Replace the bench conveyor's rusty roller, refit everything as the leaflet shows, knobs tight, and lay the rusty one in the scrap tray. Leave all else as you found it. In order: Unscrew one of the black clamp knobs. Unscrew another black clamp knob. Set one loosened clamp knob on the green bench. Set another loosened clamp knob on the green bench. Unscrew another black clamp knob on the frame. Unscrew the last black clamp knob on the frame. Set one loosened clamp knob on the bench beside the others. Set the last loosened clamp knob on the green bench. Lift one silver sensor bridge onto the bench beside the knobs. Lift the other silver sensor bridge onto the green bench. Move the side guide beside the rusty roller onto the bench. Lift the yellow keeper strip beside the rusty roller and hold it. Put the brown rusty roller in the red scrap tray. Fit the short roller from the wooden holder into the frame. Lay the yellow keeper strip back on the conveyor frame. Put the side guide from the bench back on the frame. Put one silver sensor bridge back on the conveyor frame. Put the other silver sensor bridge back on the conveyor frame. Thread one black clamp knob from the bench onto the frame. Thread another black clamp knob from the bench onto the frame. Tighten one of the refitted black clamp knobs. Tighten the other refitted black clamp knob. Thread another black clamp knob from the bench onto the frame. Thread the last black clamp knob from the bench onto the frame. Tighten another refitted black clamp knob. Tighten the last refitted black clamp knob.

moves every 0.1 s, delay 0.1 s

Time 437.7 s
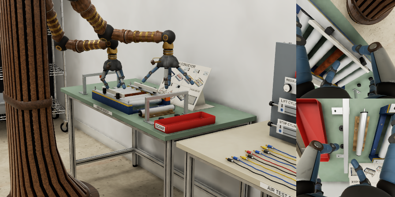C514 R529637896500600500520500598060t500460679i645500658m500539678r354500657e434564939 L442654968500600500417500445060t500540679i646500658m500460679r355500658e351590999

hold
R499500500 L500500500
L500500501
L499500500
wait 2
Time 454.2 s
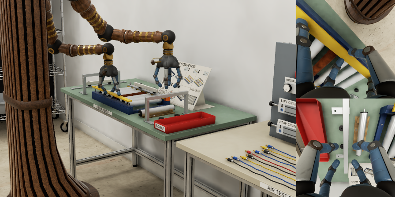C514 R529637896500600500520500598065t500458679i542500679m500542679r458500679e434564939 L435664972500600500417500445023t500523678i633500669m501481678r366500667e339595999

R492500510 L499478499i495500503r508500505
R485500521e482496509 L499470501m499542467r508500505
R478500530e473495513 L495462506i497500502r508500505
R474501536e468495513 L490459513i494500504r508500505e502485523
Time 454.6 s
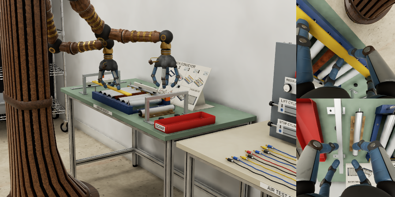C514 R523637905500600500520500598065t500458679i542500679m500542679r458500679e426563943 L434650973500600500417500445023t500523678i632500669m501481678r369500669e339593999

R472501539e466495512 L483468523e494476535
R472501540500500500500e467494511 L477479533i495500503r508500505e480477531
R472501540e468493510 L473490539e468483523
R472501540e469493509 L471496541e463484518
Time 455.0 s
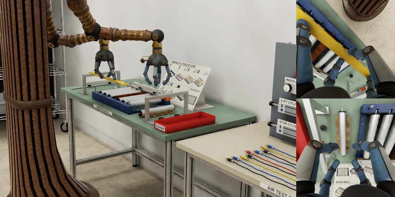C514 R511638923500600500520500598065t500458679i542500679m500542679r458500679e409561948 L425640987501600500417501445023t500523678i632500669m500481678r369500669e330584999

R472501540e470492507 L471499541i493500504e462483515
R472502539e471492506 L472499541e463482513
R472502540e473491505 L471499540i492500505r508500505
R472501540e474491504 L472499541
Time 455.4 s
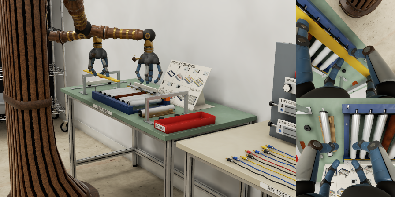C514 R498639942500600500520500598065t500458679i542500679m500542679r458500679e394557951 L412640999501600500417500445023t500523678i632500669m500481678r370500669e312576999

R472501540e475491504 L472499541
R472501540e477491503 L471499541
R472501540e479491502 L471499541
R472501540e480491502 L472499540
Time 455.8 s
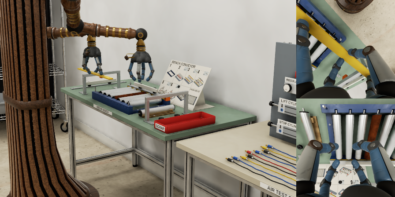C514 R486640961500600500520500598065t500458679i542500679m500542679r458500679e383553952 L399640999500600499417500445023t500523678i632500669m500481678r370500670e296567999

R472502540e482492501 L474499538
R473504539e485494500 L476498534
R475514536e490498499 L480498529
R478524531e495503497 L483499523
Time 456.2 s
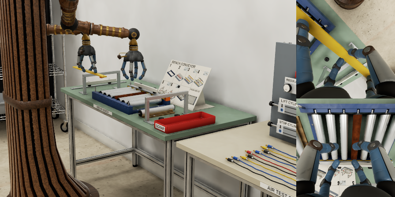C514 R475642977500600500520500598065t500458679i542500679m500542679r458500679e376551952 L390640999500600499417500445023t500523678i632500669m500481678r370500670e287562999

R484531522e501509495 L488499517
R491535511e506513494 L492498511
R496534503e508514494 L495498505
R499528500 L498498501501500500500
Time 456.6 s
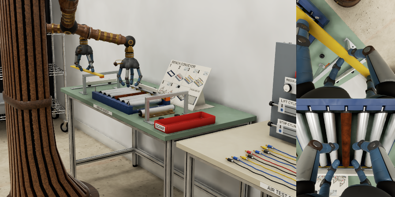C514 R469656986500600499520501598065t500458679i542500679m500542679r458500679e376554950 L385640999500600499417500445023t500523678i632500669m500481678r370500670e282558999

R500521498
R499514498
R500507498
hold
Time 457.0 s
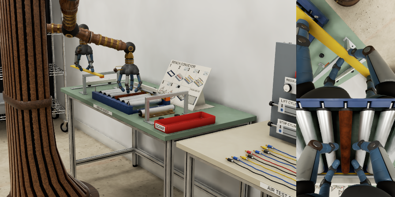C514 R469665986500600500520500598065t500458679i542500679m500542679r458500679e378559948 L385640999500600500417500445023t500523678i632500669m500481678r370500670e282558999

hold
L500499498
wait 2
L501498497
hold
L500499498
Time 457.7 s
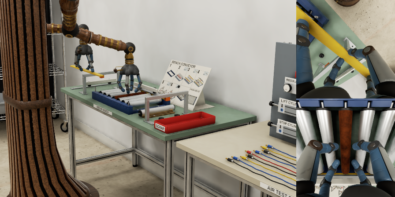C514 R469665986500600500520500598065t500458679i542500679m500542679r458500679e378559948 L385640999500600500417500445023t500523678i632500669m500481678r370500670e282558999

hold
hold
R499506498
R499513498
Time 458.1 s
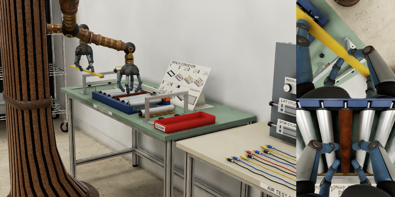C514 R469665986500600500520500598065t500458679i542500679m500542679r458500679e378559948 L385640999500600500417500445023t500523678i632500669m500481678r370500670e282558999

R499515498
R499513498
R500510498e506502500
R499508498
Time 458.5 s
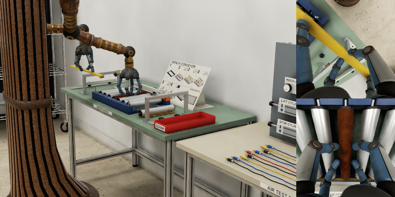C514 R469673986500600500520500598065t500458679i542500679m500542679r458500679e381562946 L385640999500600500417500445023t500523678i632500669m500481678r370500670e282558999

R499506499
R500504499
R500502499
Ri501502500
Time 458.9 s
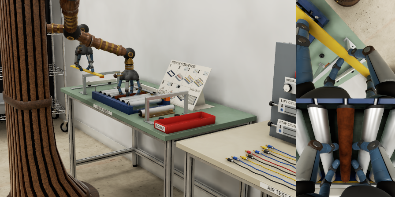C514 R469674986500600500520500598064t500458679i542499679m499541678r459500678e381563946 L385640999500600500417500445023t500523678i632500669m500481678r370500670e282558999

Rm501502501
Rr498499501
R499502499t500503500m501499500
R499503499t500505500i501501500m501496500r499500500
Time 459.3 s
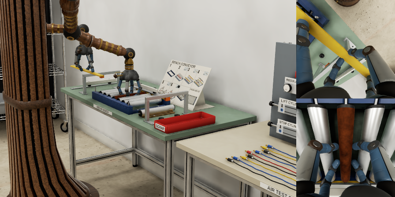C514 R469674986500600500519500598064t500458679i542499679m499541679r459500679e381563946 L385640999500600500417500445023t500523678i632500669m500481678r370500670e282558999

R499504499m501496500
R499504499t500505498i493502498m501493498r507500498
R499504499t500517492i475502489m501476488r525499489
Rt500528485i459502478m501460477r540499478
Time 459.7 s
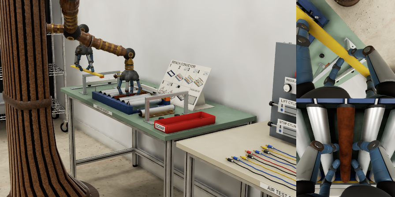C514 R469675986500600501519499598058t500461679i540498678m499539679r461501678e381563946 L385640999500600500417500445023t500523678i632500669m500481678r370500670e282558999

Rt500531483i458500475m499458474r544500474
Rt500530483i465493480m493465479r535506479
Ri471486483m488469481r528514483
Rt500529483i472482483m486469481r526517484
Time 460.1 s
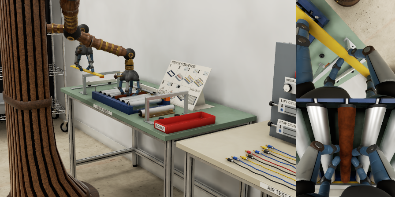C514 R469675986500600500519500598044t500465677i528510673m508529674r475490672e382563945 L385640999500600500417500445023t500523678i632500669m500481678r370500670e282558999

Ri472480483m485469481r526518484
Ri472478483m484469481r527520484
R499499499499501501500i472476483r527521484
R499497500499501502500t501530483i472474483m483469481r527523483
R499495500498501504500t501530482i472473481m482469480r527524482
R500492500497501505500t501530482i472471480m481469480r527525481
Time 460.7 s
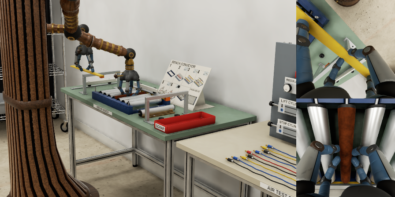C514 R469675986499600499519501598043t500466676i528509674m508529674r475490673e382563946 L385640999500600500417500445023t500523678i632500669m500481678r370500670e282558999

R500491500497501505500t501529482i471469480m480468480r527526481
R500491500497501505500t501529483m479468480r527528481
R499492499497500504500t501529482i471468479m479468479r528529480
R499493498498500503500t501529483m478468479r528531480
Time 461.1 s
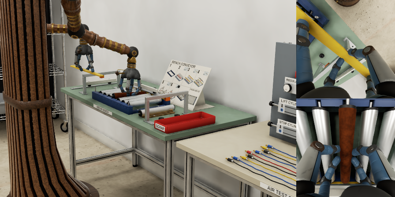C514 R469672986492600495519507598043t500467676i528510674m508529674r475490673e387561948 L385640999500600500417500445023t500523678i632500669m500481678r370500670e282558999

R498495496t501528483m477467479
R497497496499500501500t501528483m476467478
R497499497500501500500t501528483r528531479
R499500498501501499500t502528483m475467477
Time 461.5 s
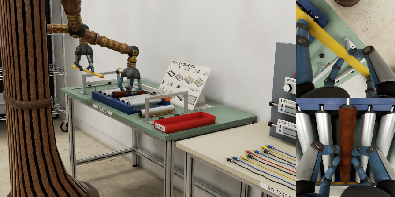C514 R467671986490599493519508598043t500467676i528510674m508529674r475490673e387560948 L385640999500600500417500445023t500523678i632500669m500481678r370500670e282558999

R500500498t502528483m474466477
Rt502528483i472468480r529531479
Rt502528483m473467477
Rt502528483m472466476
R500499498t501522488i474481484m478472483r523524485
Rt500508496i492491496m494489495r509508496
Rt500499500i501500500m500501500r499500500
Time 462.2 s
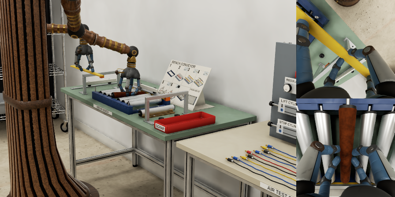C514 R467671986491599494519508598043t500467676i528510674m508530674r475491673e387561948 L385640999500600500417500445023t500523678i632500669m500481678r370500670e282558999

R500500498t500499500m500501500
Rt500498500i502499500m499502500r498500500
R499501498t500498500i502499500m498502500r497500500
R500502499t500498500i502498500m498502500r497501500
R500502499t500498500i502498500r497501501
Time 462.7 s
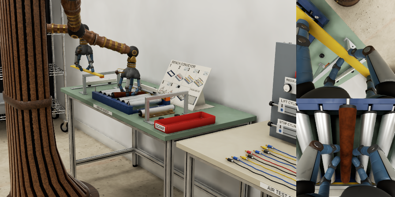C514 R467672986491599494519508598050t500463676i531511674m509533675r472490673e388561948 L385640999500600500417500445023t500523678i632500669m500481678r370500670e282558999

R500502498
R499502498
R499502499m499500500r501500500
Rt500501499
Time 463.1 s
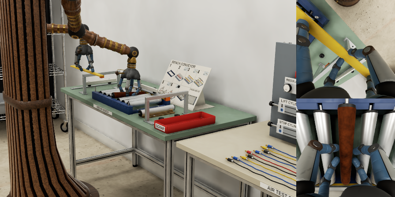C514 R468673985490599494520508598053t500462676i533510674m508534675r470491674e388561948 L385640999500600500417500445023t500523678i632500669m500481678r370500670e282558999

R499499499i499500500
Ri499501500r501500499
hold
Rt500494503i506490505m492508504r491510505
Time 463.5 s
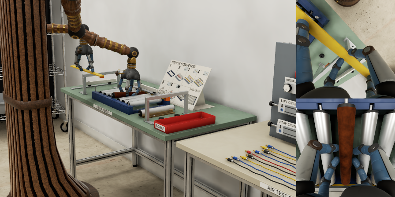C514 R468673985491599494520508598053t500462676i533510674m508534675r470490674e388561948 L385640999500600500417500445023t500523678i632500669m500481678r370500670e282558999

Ri504490505
Ri502492503
Rt500502500i497497499m498497500r503504500
Rt500509497i488498494m500486495r514502495
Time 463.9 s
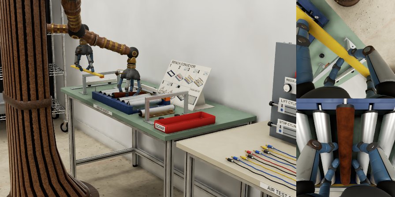C514 R467673986490599494520508598065t500456679i537502679m500541679r461498679e388561948 L385640999500600500417500445023t500523678i632500669m500481678r370500670e282558999

Rt500515494i480498490m500478491r522502490
Rt500514494i479498490m500479491r523502489
Rt500512495m497483492
Ri482494492m494485493r518506492
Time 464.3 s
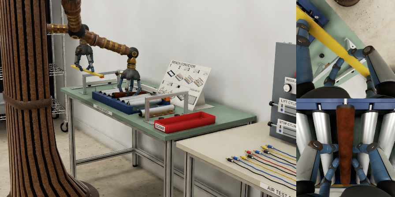C514 R467673986490599494520508598053t500462677i534504676m504534676r466496677e388561948 L385640999500600500417500445023t500523678i632500669m500481678r370500670e282558999

Ri483493492
Ri483492493m492486494r517508493
Ri483491493 Lt500469479i492500505m499541468
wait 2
Ri483490492m491485493r518509492
hold
R500497498i483488492m490486493r518510492
hold
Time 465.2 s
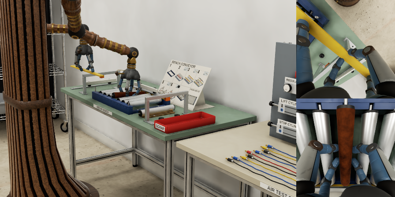C514 R467673985490599494519508598052t500462677i533505676m504533676r467495677e388561948 L385640999500600500417500445023t500523678i631500669m500481678r370500670e282558999

R499497499
Ri483487492m489486494r518511492
hold
R499497498i483486492m488486494r518512492
R497495496500500501500e501495503
